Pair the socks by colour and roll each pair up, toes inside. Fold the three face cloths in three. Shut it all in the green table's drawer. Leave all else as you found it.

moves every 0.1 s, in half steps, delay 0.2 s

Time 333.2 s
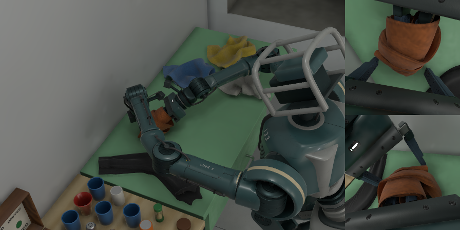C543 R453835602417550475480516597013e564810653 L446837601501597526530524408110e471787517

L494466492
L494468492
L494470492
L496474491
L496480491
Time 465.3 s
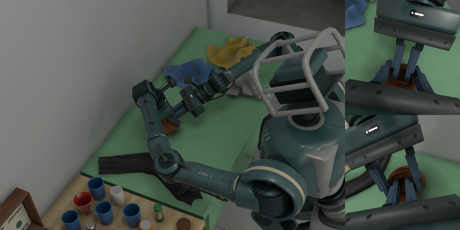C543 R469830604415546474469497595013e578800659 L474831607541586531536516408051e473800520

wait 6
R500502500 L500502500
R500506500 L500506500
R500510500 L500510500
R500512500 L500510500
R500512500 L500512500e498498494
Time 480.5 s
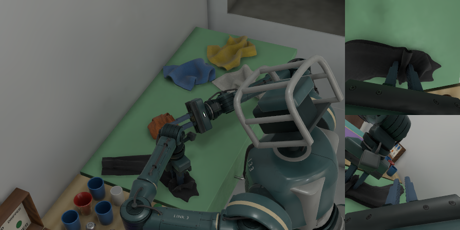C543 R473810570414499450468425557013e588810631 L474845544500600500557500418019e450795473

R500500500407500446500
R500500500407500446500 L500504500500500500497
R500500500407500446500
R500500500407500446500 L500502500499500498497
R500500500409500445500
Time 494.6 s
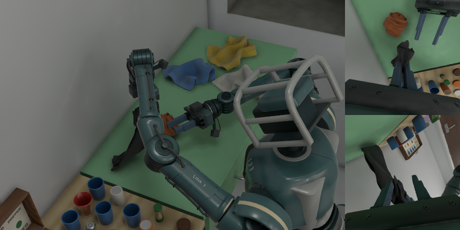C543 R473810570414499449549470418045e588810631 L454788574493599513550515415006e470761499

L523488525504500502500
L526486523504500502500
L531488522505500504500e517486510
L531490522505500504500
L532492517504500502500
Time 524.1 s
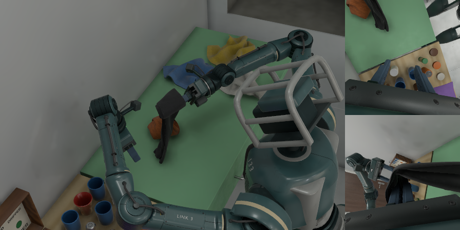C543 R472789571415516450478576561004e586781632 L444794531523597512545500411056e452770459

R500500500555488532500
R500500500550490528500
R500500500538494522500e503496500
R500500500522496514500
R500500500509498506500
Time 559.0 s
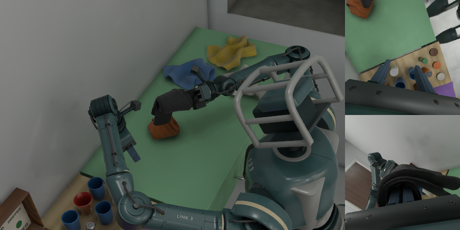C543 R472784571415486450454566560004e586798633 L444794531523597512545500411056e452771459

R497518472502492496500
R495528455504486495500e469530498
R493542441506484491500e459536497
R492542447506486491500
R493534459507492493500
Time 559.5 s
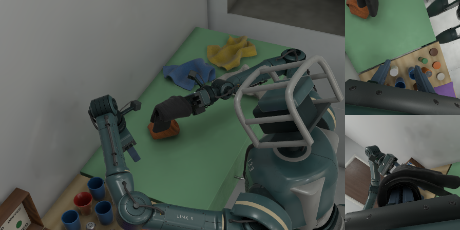C543 R471788564418490444452566558004e581802633 L444794531523597512545500411056e452770459

R492532464505494494500
R487532465507498493500
R482536468509502491500e461546483
R477532475509506491500e465540486
R474526481507510490500e463536482
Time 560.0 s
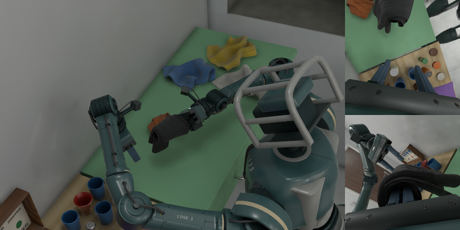C543 R469798552422500437453567558004e571810631 L444794531523597512545500411056e452771459

R470522489506514491500e463530482
R469516495506516491500e463526482
R473508500507518493500e467518484
R481502501504514495500e474508487
R490502503502508496500
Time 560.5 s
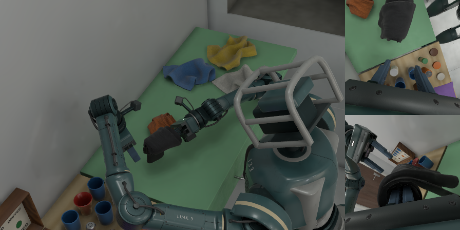C543 R461805548417510445465567566004e561819627 L444794531523597512545500411056e452771459

R494502502502504499500
hold
hold
hold
hold
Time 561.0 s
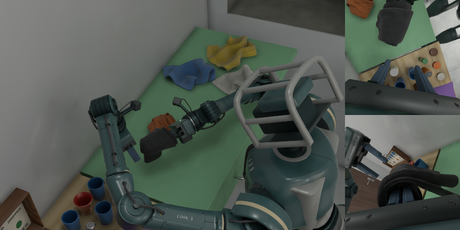C543 R458806548413514452472566569004e557821625 L444794531523597512545500411056e452771459

hold
hold
hold
hold
hold
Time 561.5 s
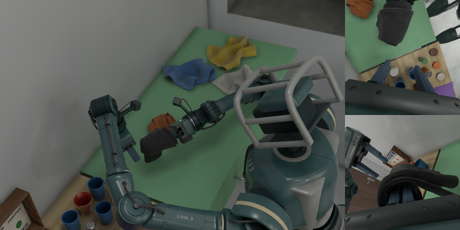C543 R458806548413514452472566569004e557821625 L444794531523597512545500411056e452771459

R498502497502502499500
R493504490500502497500
R486510480502502496500
R480516475503502493500
R475522471504504492500
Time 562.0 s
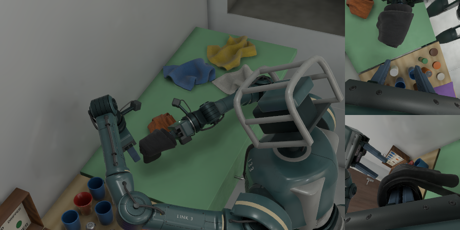C543 R457806547413515453473566570004e556822624 L444794531523597512545500411056e452771459

R472528471507506490500
R471536476506506488500
R474540487508506487500
R480546502511506487500
R484546516515506487500
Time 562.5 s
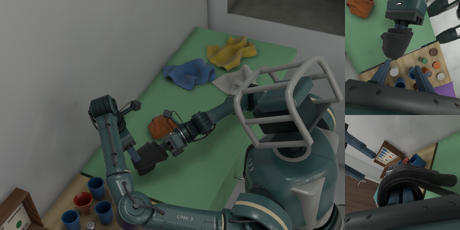C543 R450814540413525457482565574004e545825618 L444794531523597512545500411056e452771459

R488548528519504489500
R492544533520502493500
R493536535520500498500
R492528530522496499500
R491522526523494501500
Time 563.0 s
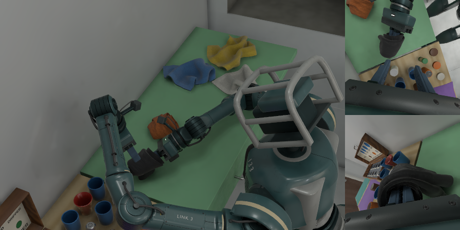C543 R446827546415539466491553584004e543823618 L444794531523597512545500411056e452771459

R491520526522496504500
R493516525522494504500
R493514525522494504500
R493510525521494505500
R493510522521492505500
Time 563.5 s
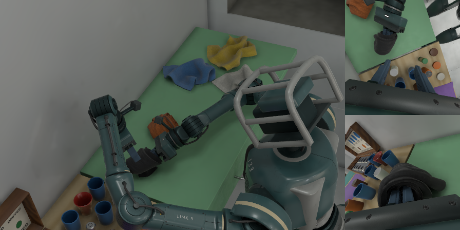C543 R444832553415544470485534593004e545819620 L444794531523597512545500411056e452771459

R493510522521492505500
R493508522522492507500
R495504521519492506500
R496504518518492504500
R495502513515494504500
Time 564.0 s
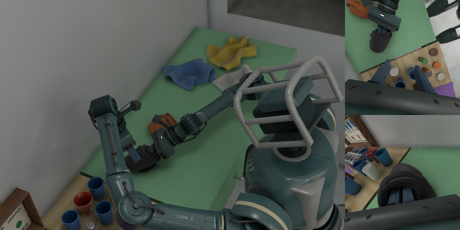C543 R442835559415545473477515596004e546815622 L444794531523597512545500411056e452771459

R497502510511496502500
R497500507507498503500
R498500504504498502500
hold
hold
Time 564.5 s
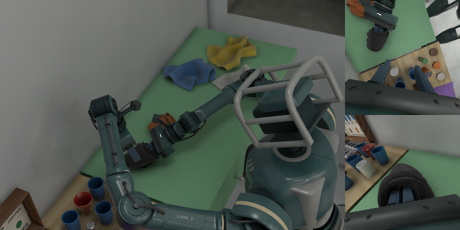C543 R441835562415545474473504596004e547813624 L444794531523597512545500411056e452771459

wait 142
L501502504502500499500
L501504509505502497500
L503510518508504494500
L504516527510504490500
L507520534513506488500
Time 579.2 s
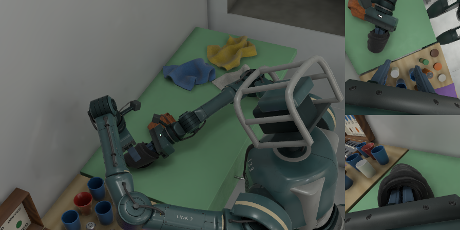C543 R441835562415545474472503596004e547812624 L445795532525596514544502410056e451771459

L508522539516506488500
L507524541516506488500
L507524541515508487500
L509524543517508486500
L507526544516506488500
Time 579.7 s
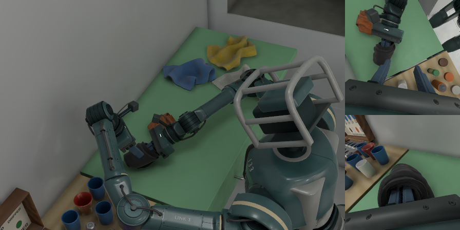C543 R441835562415545474472503596004e547812624 L446800542536590524540509409056e450778463

L506528543511504492500e500518524
L506528543507502495500
L506530543
R501500502 L505532541
L503530539
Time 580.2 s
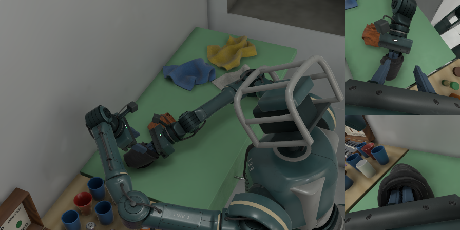C543 R441835562415545474472503596004e547812624 L448808554545584532537515408056e450784470

L503526535
L503520525
L502512513
L501504504
hold
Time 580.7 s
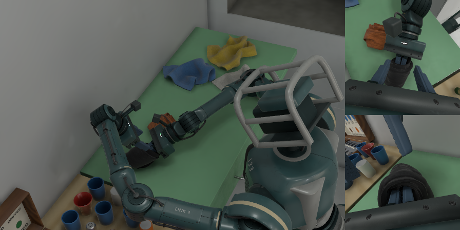C543 R441835563415545474472503596004e547812624 L449815563545584532537515408056e452787479

hold
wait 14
L502504503
L505508504
L509514506
L511520509
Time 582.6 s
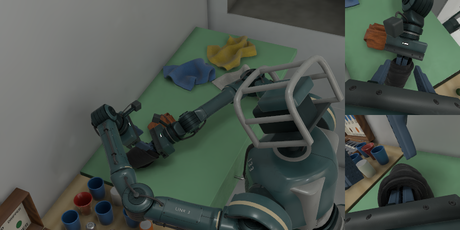C543 R441835563415545474472503596004e547812624 L450815564545584532537515408056e452788479

L515524511
L515526511
L514526510e500506500
L514526510
L513526508
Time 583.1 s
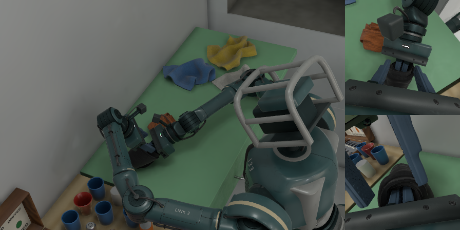C543 R441835563415545474472503596004e547812624 L453821566545584532537515408056e452791480

L513528508
L511526509
L511524509
L507518507
L503512505
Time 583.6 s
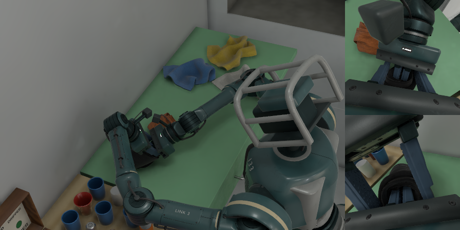C543 R441835563415545474472503596004e547812624 L456829569545584532537515408056e452794480

hold
hold
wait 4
R500500500500500500510 L500500497500502500496
R500500500500500500509 L502500496
L502500496
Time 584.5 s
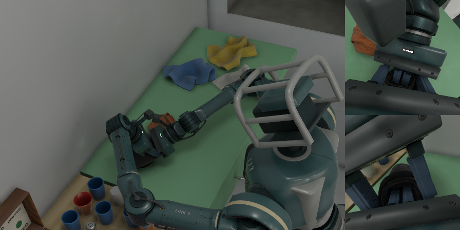C543 R441835563415545474472503596004e547812624 L457831570545584532537515408056e453795481

L500500497
hold
hold
hold
hold
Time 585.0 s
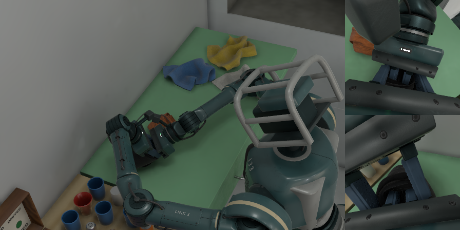C543 R441835563415545474472503596013e547812624 L457831569545584531536515408052e452795480

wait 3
R503498500
R506498501
R510494503
R513492505
R516490506
R518490504
R518490504
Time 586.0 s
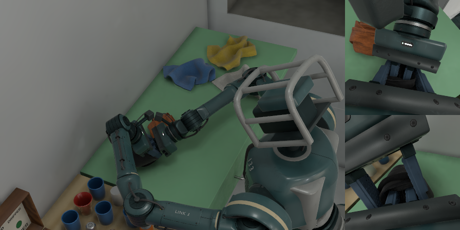C543 R443834563415545474473503596013e549812625 L458831569545584531536515408052e452795480

R518490504
R519490506
R519490506
R518490504
R516492506
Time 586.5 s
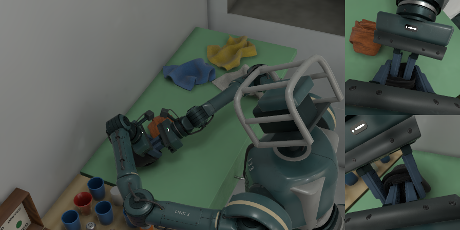C543 R448831565415545474472503596013e553810627 L458831569545584531536515408052e452795480

R511494505
R505496504
R503498500
hold
hold
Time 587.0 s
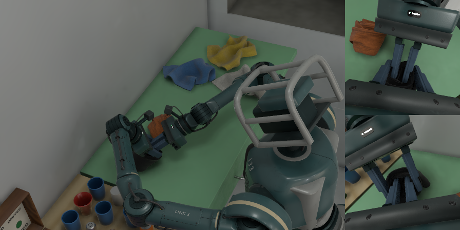C543 R452830566415545474472503596013e556809628 L457831569545584531536515408052e452795480

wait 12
R501502502
R502504503 L501502502
R502510506 L500506503
R503512508 L501508504
R505510511 L501508504
R507506510 L499508506
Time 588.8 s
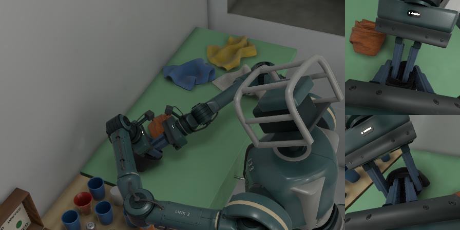C543 R452831566415545474472503596013e557809628 L458831569545584531536515408052e453796480

R507504510 L497508502
R507500510 L497508502
R510498507 L497508502
R513496505 L498508504
R515494504 L497506502
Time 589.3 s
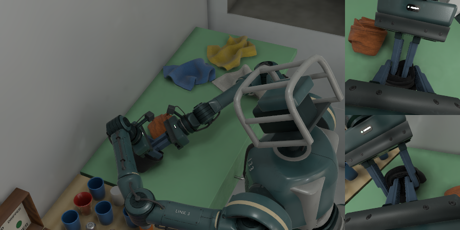C543 R454832569415545474472503596013e560809629 L457834570545584531536515408052e453797482

R515494504 L497506502
R511494505 L498506501
R507494503
hold
L498500501
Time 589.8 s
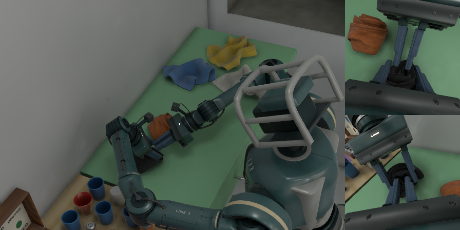C543 R457831570415545474473503596013e564808631 L457835571545584531536515408052e453798483

hold
L500500500
hold
hold
hold
R503498500 L503500500500500500516
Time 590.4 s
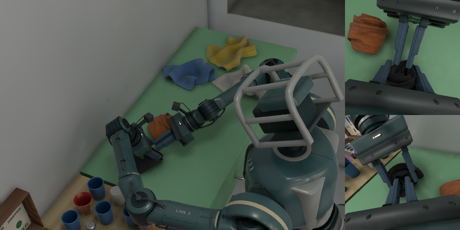C543 R458831570415545474472503596013e564808631 L456836571545584531536515408052e454798483

R506496501 L507500503
R511492505 L512498503
R516488506 L515492504
R519482506 L512480503
R522480507 L507468503
R523478508 L504464502e500478500
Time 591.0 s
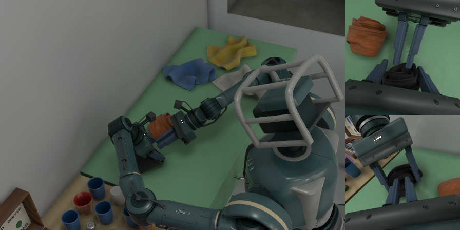C543 R460829571415545474472503596013e567806631 L459835572545584531536515408068e454798483

R522478507 L501466502e500478500
R522476507 L500468500e500484500
R522474507 L499468498e503484500
R521476505e521480505 L497468500e500482500
R519476506 L497468500e503482500
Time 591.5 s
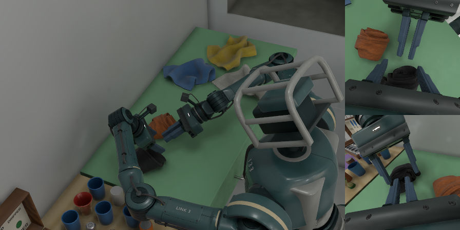C543 R466823573415545474472503596013e573802633 L460826572545584531536515408068e454793483

R519474506 L498466497
R518474504 L497468495
R516474506 L497466495
R516474506 L495468493
R516476506 L495474493
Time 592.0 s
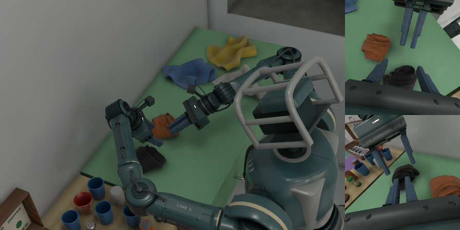C543 R472816575415545474472503596013e579798634 L459817571545584531536515408068e454788484

R512480503 L494476495
R507486503 L495482496
R504492502 L496490498
hold
hold
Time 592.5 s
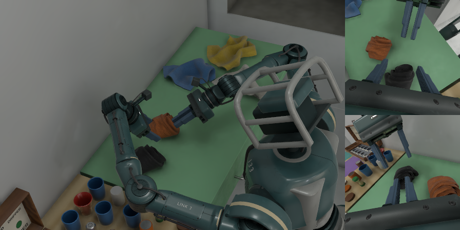C543 R475810576415545474472503596013e583795634 L458810570545584531536515408068e454785484

R500500500
hold
L502500499500498500477
L501500494498496501500
L501500487497494502500
L504500475492488506500
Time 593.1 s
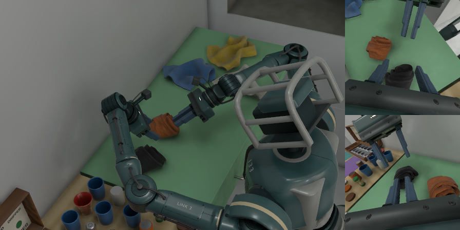C543 R476810576415545474472503596013e583795634 L458809569545584532537515408058e454784483

L506500464487482509500
L506498454483476510500e490478451
L507498448483474510500e491472450
L508498445481474511500
L508498445481474511500
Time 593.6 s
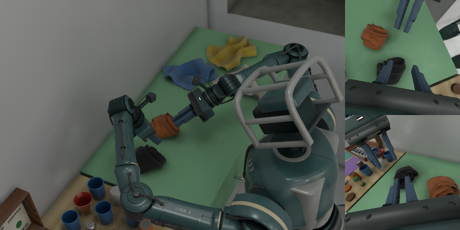C543 R476810576415545474472503596013e583795634 L459809560533590529550509414045e452782475

L509496444482472513500
L508498443479472512500
L508498445479474512500
L508498445481474511500
L509496444481474511500
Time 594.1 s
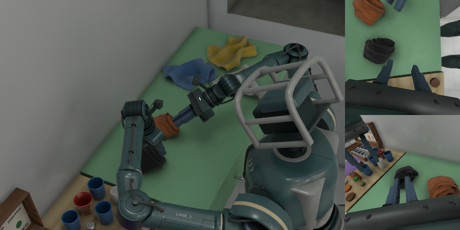C543 R476810576415545474472503596013e583795634 L461809545516597518571502429045e451775463

L509496444481474511500e509468474
L508496450483476510500
L507496455484480509500
L506498471489486505500
L503500483493492505500
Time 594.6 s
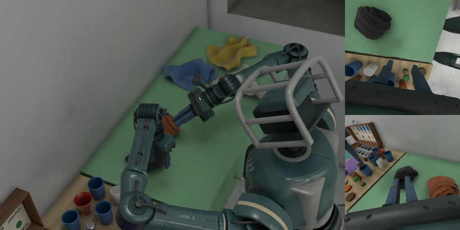C543 R476810576415545474472503596013e583795634 L464808530503600504585500448045e453767456

L501500492497496502500
hold
hold
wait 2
R499502506502502496500
R498508511506504491500
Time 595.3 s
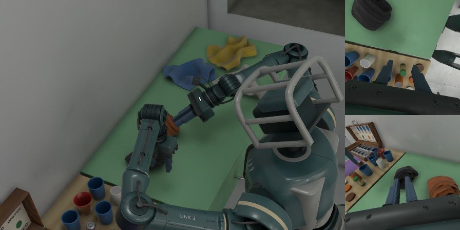C543 R476810576415545474472503596013e583795634 L464808527500600500588500453045e453766454

R497512517510504486500
R499516523514506478500
R504520527516506471500e470494502
R511520526518504467500e464498498
R522518524519500462500e459494497
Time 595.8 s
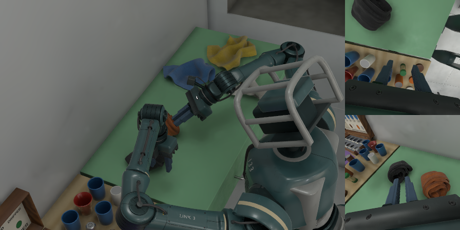C543 R476813580421559482476498597013e580793634 L464808527500600500588500453045e453766454

R531514520520496456500e456488497 Le500498497
R540508515521492453500e454486494
R548500512522488452500e457482494
R554492511521484453500e457482491
R557484508516482454500e459486490
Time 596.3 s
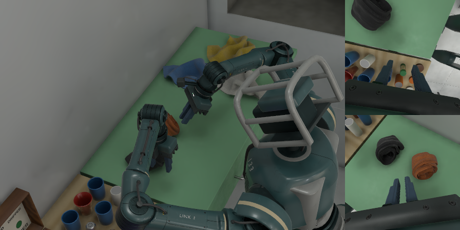C543 R484816586451587494470490595013e569791633 L464808527500600500588500453045e453765454

R555480505514480458500e464486491
R548476505513480464500e470484492
R541476505511484470500e475488493
R532480504507486478500e480492492
R522488504504490485500
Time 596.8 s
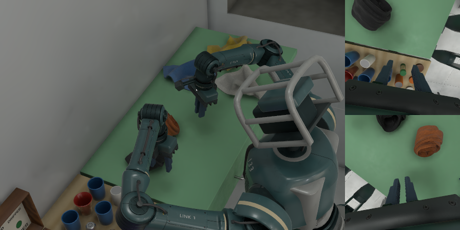C543 R498811587487599502450492586013e559787631 L464808527500600500588500453045e453765454

R511494502
R503498500500500497500
hold
hold
E492500
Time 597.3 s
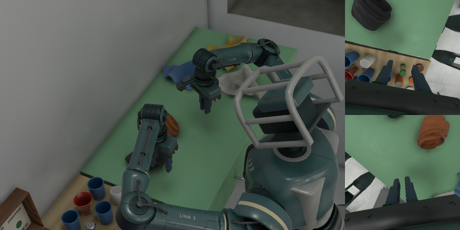C543 R502809588497600504445495583013e557785630 L464808527500600500588500453045e453765454

E469500
E436500
E403500
E382500
E378500
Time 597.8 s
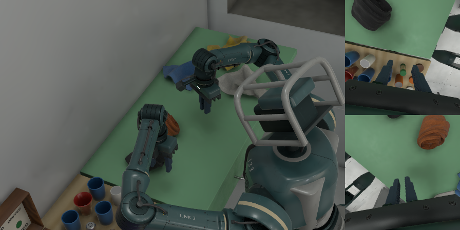C543 R502809588497600504445495583013e556785630 L464808527500600500588500453045e453765454

E393500
E423500
hold
hold
hold
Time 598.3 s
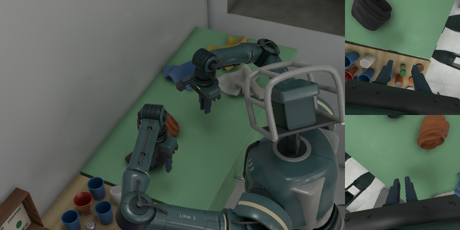C543 R502809588497600504445495583013e556785630 L464808527500600500588500453045e453765454

hold
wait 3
B500499500
B500495500
B500488500
B500482500
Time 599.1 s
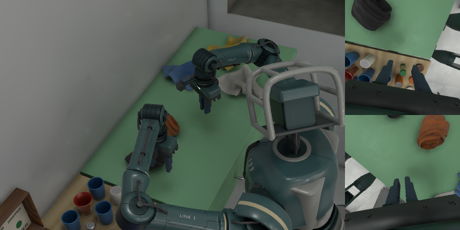C543 R502809588497600504445495583013e557785630 L465808527500600500588500453045e453765454

B500477500
B500472500
B500469500
B500466500
B500466500
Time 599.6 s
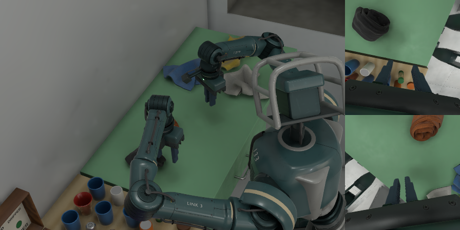C543 R508809599497600504445495583013e561785639 L470808538500600500588500453045e458765463

B500466500
B500467500
B500470500
B500474500
B500479500
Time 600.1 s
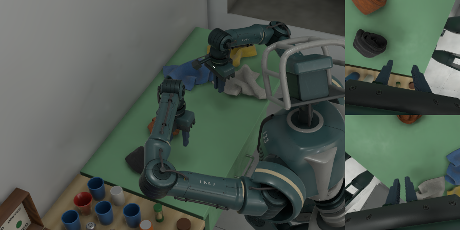C543 R517809615497600504445495583013e570785655 L479808554500600500588500453045e467765480

B500485500
B500491500
hold
B500499500
B500499500
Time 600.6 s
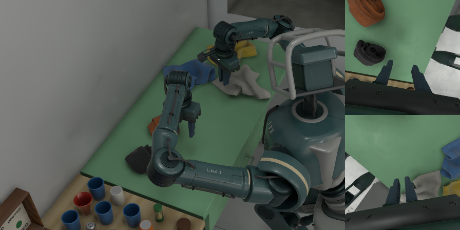C543 R521809623497600504445495583013e575785665 L483808562500600500588500453045e472765489

B500497500
B500496500
B500496500
B500495500
B500494500
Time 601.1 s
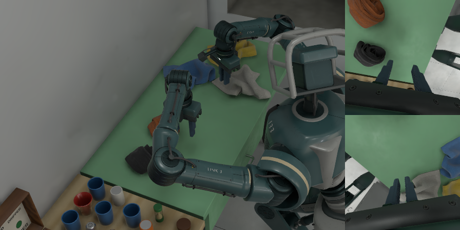C543 R521809624497600504445495583013e576785666 L484808563500600500588500453045e472765490

B500493500
B500493500
B500492500
B500491500
B500491500
